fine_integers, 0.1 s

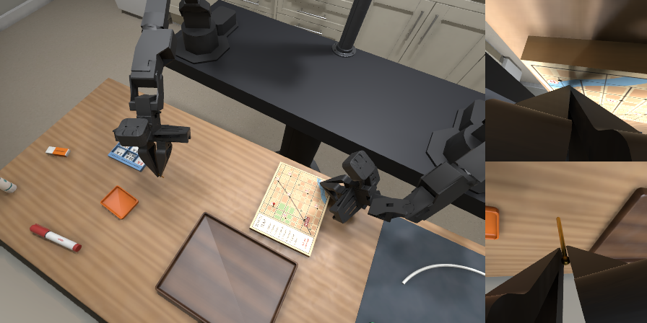R 589 -165 109, 51 30 -80, -52 86 -1, 4. L 371 161 30, -18 -75 -63, 97 -22 -1, 0. Camera 704 138 610, -42 -27 -87, -54 84 -1
58883,-16536,10885,-6794,24207,2141,421,37062,16144,2981,19070,15242,-9085,0

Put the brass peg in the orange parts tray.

61957,-20642,10068,-6055,24730,1669,0,37063,16145,2983,19080,15235,-9080,0
